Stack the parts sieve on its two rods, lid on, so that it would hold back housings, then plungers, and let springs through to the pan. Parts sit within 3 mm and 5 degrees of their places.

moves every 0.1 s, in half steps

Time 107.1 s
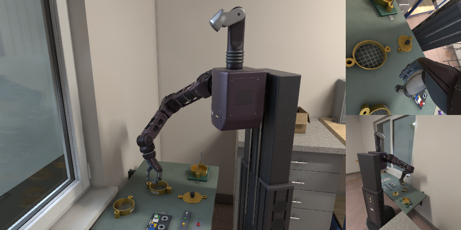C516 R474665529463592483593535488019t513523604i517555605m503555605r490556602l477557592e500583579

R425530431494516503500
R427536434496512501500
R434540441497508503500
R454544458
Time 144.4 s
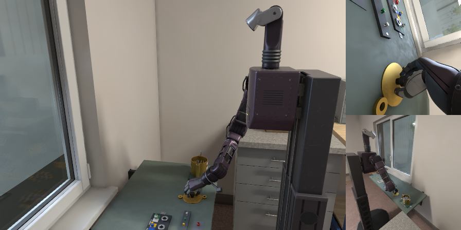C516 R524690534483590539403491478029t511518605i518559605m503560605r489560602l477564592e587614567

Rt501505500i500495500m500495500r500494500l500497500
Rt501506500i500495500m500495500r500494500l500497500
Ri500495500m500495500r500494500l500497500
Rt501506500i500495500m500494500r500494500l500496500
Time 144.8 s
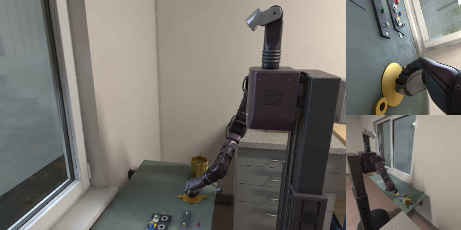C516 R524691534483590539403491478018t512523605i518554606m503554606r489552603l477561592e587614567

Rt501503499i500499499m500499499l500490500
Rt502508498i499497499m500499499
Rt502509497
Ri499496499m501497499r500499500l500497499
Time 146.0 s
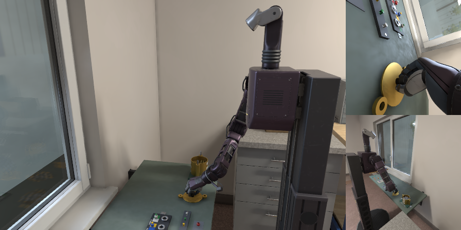C516 R524688534483590539403491478016t512525604i518553606m503554606r489547603l477549591e587613568

R500436500503492500500e499476540
R503430509501482501500t500507499e499462557
R505432517500470500500
R507438524501462499500t500508498m500497499
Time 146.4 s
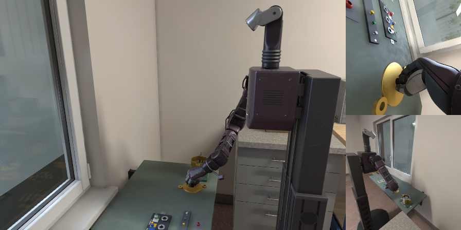C516 R525674536477590538407491465016t512525605i518553606m503554606r489547603l477549591e587606579

R509444530503462500500
R511450537501462501500
R514454543501462501500i500495498
R513460548503462500500
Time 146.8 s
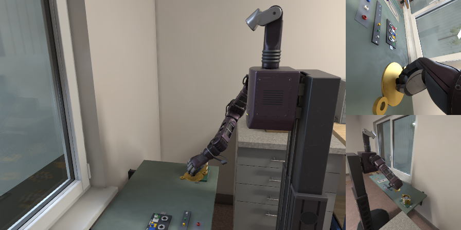C516 R526664542468589532418491443015t512525604i518553606m503554606r489547603l477549591e590592593

R513464551503462500500
R515468553501462501500
R515472555501462501500
R515476558501462501500
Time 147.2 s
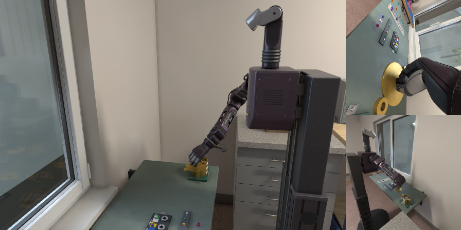C516 R530656555458588522440492420015t512525604i518553605m503554606r489547603l477549591e596577602

R515478558500462500500
R516480560500462500500
R516482560501462501500
R516484560501462501500
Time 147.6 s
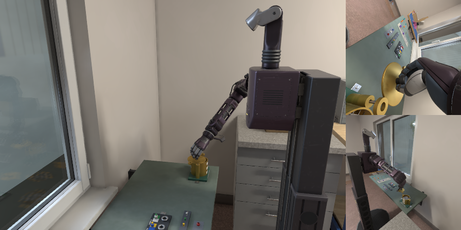C516 R533652567453588510464492407015t512525604i518553605m503554606r489547603l477549591e601567605

R516484562501460501500
R516486560500462500500
R516488562500462500500
R515492564501464501500
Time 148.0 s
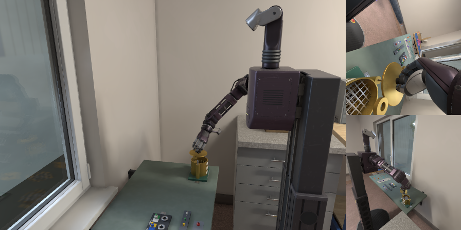C516 R536649581451587497492492401015t512525604i518553605m503554606r489547603l477549591e603564606

R516498562501468501500
R513510551500480500500
R511522537
R505526517
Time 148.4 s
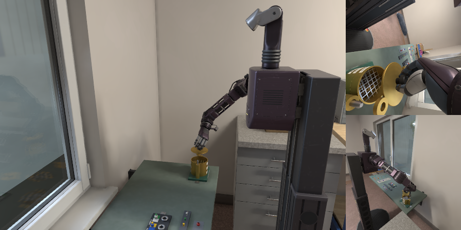C516 R538650591452587489508492401015t512525604i518553605m503554606r489547603l477549591e600568605

R501520504
R499512499
R500506497
R500502497
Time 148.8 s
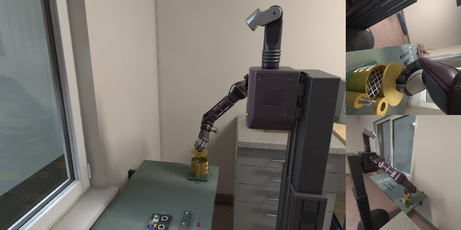C516 R539654593452587490507492401015t512525604i518553605m503554606r489547603l477549591e599570605

hold
hold
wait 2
R497504497499502499500i499496499m500496498
R497512497499506496500
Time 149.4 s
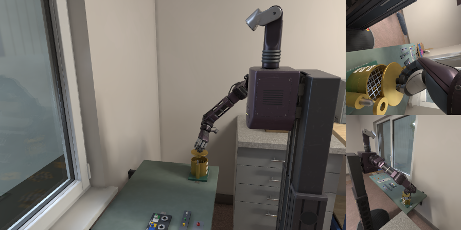C516 R539655593452587490506492401015t512525604i518553605m503554605r489547603l477549591e599571605

R497518497499506496500
R497520497499504499500
R497520497500502500500
R500520497
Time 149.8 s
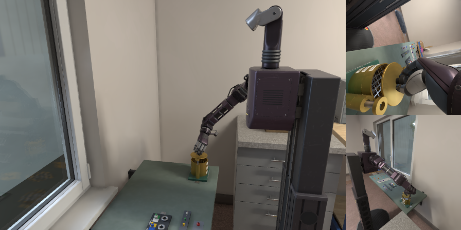C516 R538660593453588490503491400015t512525604i517553605m503553605r489547603l477549591e597574603

R501516499
R500516497
hold
Ri501497500m500499500
R499508496501500499500
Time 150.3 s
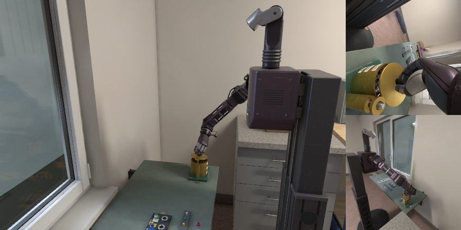C516 R538661593453588490503490401015t513524605i517552605m503552605r489547603l477549591e597576603

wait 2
R499502496
R499494496t498509498
R499486496
R499478496
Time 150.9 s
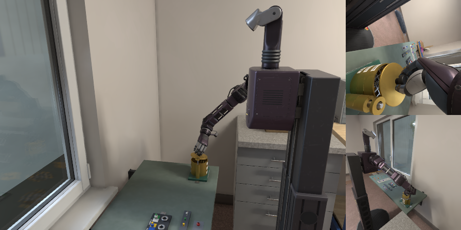C516 R538660593453588490503491400015t512525605i518552605m503552605r489547603l477549591e597574603

R500476497
R500478497
R500484500
R499490499
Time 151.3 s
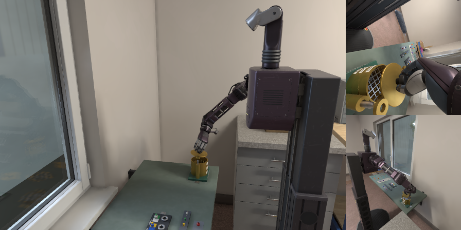C516 R538656592453588491503491400015t510525604i518553605m503553605r489547603l477549591e599571604

hold
hold
hold
R500500500500502497500
R500500500500504492500
